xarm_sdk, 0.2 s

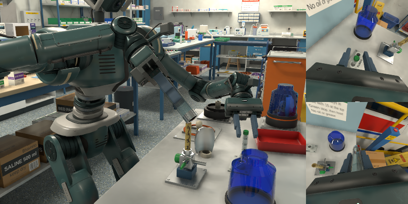R 529 -232 266, 76 -1 -65, 35 -83 43, 29. L 579 78 103, 45 -68 -58, -83 -55 0, 38. Base. Camera 875 -748 433, -60 75 -27, 78 62 0
right.set_servo_cartesian([529.4, -232.3, 266.2, 146.7, -39.2, 45.3])
right.set_gripper_position(221)
left.set_servo_cartesian([578.8, 78.5, 103.3, 179.8, -54.3, -56.1])
left.set_gripper_position(294)
base.move(0.0, 0.0, 0.0)

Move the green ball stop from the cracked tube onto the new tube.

right.set_servo_cartesian([529.4, -232.3, 266.3, 146.8, -39.2, 45.3])
right.set_gripper_position(168)
left.set_servo_cartesian([578.9, 78.5, 103.5, 179.8, -54.4, -56.1])
base.move(0.1, -0.1, 0.0)
